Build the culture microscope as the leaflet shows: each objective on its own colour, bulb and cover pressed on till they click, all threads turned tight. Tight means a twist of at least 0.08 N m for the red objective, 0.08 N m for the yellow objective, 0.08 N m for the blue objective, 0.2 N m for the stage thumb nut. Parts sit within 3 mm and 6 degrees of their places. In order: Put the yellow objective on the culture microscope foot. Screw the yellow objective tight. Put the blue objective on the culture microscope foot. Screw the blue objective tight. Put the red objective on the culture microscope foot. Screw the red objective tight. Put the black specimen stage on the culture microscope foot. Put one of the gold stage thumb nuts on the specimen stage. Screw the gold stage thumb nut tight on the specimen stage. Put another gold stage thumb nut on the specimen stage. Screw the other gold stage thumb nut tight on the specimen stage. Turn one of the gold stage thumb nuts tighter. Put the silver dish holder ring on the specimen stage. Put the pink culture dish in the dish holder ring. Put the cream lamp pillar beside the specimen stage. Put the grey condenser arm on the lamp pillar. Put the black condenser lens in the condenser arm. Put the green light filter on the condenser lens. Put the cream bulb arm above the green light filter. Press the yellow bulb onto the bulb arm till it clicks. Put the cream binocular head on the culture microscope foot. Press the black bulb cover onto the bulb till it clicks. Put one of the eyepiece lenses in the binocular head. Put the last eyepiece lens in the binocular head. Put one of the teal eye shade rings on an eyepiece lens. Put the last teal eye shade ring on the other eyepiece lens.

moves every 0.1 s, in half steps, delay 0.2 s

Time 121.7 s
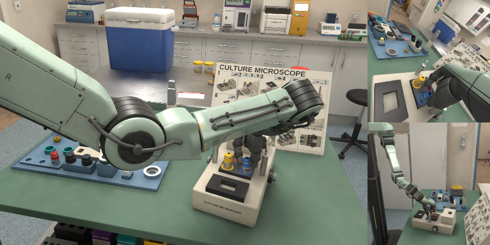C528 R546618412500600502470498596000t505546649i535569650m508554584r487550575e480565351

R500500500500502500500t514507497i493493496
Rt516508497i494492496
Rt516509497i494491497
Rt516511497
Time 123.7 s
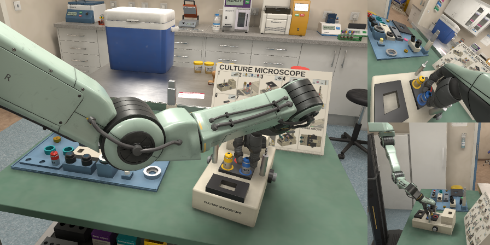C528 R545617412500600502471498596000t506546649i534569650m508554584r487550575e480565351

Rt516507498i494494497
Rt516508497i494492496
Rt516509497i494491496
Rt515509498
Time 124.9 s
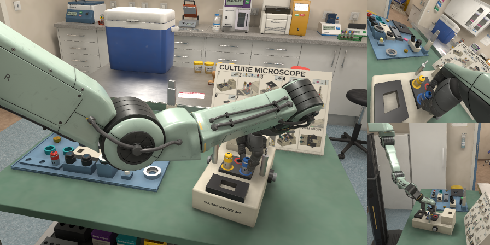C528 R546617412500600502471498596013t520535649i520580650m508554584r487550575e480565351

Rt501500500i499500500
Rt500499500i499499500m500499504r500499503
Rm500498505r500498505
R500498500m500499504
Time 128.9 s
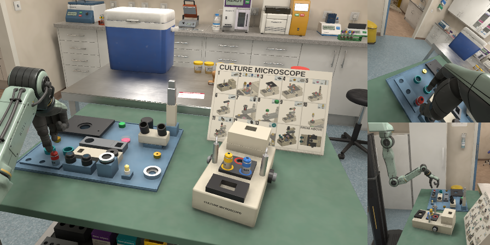C528 R401622437500600500483500599025t519526649i519586650m508552589r487548579e409599329

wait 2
R502512499500502500500
R502526499
R500530500
R500528500t500503500i500498500
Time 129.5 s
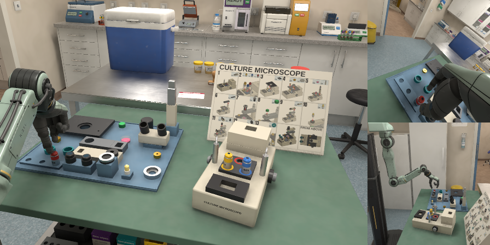C528 R401624436500600500484500599025t519526649i519586650m508552589r487548579e409599328

R501526502t500506500i500494500
R502526499t500506500
R500522500t500505500i501494500
R500518500t500505500i501494500
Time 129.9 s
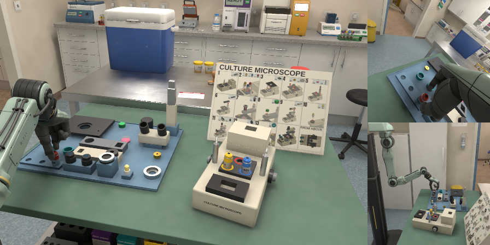C528 R401630437500600500484500599019t519530649i520583650m508552589r487548579e408599326

Rt500505500i501494500
R500502500t500505500i500494500
Rt500505500i500499500
Rt500504499i500496499
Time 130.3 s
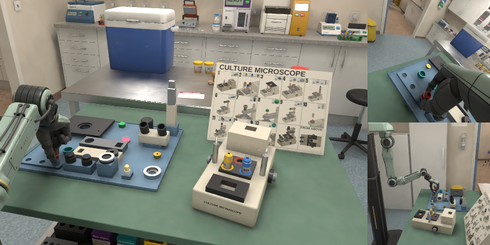C528 R401633437500600500484500599010t519535649i521576650m508552589r487548579e408599325

Rt501508497i502491497m500500497r500501497
Rt501511496i502487496m500500496r500500496
hold
Rm500500496r500500497
Rm500500496r500500497
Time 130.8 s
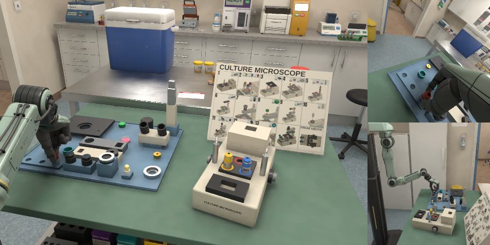C528 R401633437500600500484500599008t519537648i521575650m508552587r487549577e408599325

Rm500500496r500500497
R500496500m500500496r500501497
R500480500m500500496r500501497
R502462499
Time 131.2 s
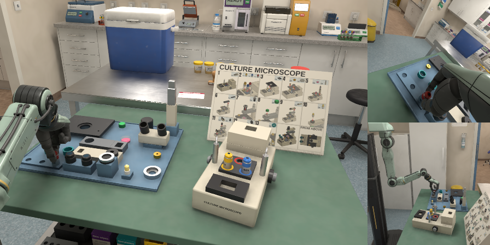C528 R401633437500600500484500599008t519537648i521574650m508553582r487549573e408599325

R517444498499502498500m500501497r500501497
R537432497499504498500
R563432496500508500500
R586438495498510501500m500501499r500501499
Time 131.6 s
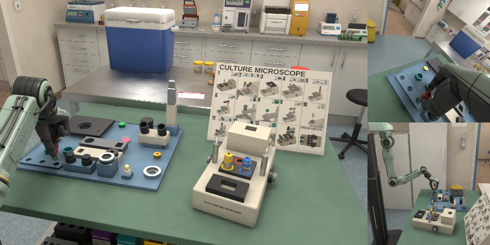C528 R403624436501600500485500599008t519537648i521574650m509553577r487550569e409599328

R597448492498510501500
R604454491500512500500
R604458491499512498500
R605458492499512498500
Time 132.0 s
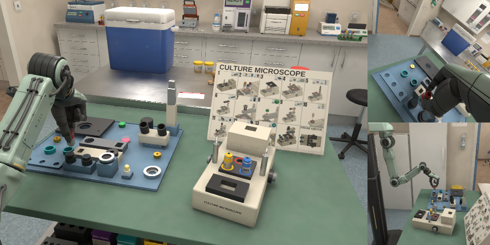C528 R419612435500600500491500600009t519537648i521574650m509554576r487551568e411599333

R605460492499512498500
R605462492499512498500
R606462491499512498500
R606464491500512500500
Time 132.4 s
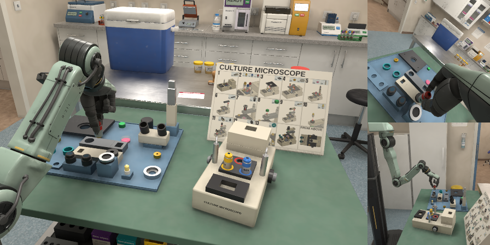C528 R442603433500600501500499600009t519537648i521574650m509554576r487551568e417598341

R606466491500512500500
R606468491499512498500
R606470491499512498500
R606472491499512498500
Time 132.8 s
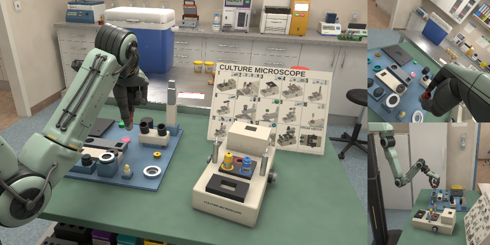C528 R465595431499600501509499600009t519537648i521574650m509554576r487551568e428594349

R608474490499512498500
R608476490499514498500
R608482490501514497500
R609486492502512499500
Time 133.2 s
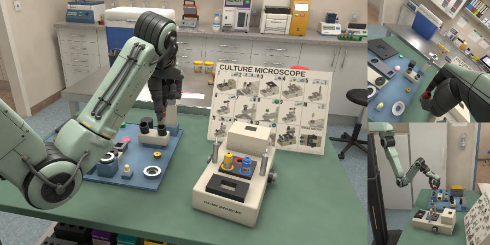C528 R489589429500600500518500598009t519537648i521574650m509554576r487551568e442589354

R611494491502512499500
R611502491501514497500
R606516491501514497500
R602532492501512497500
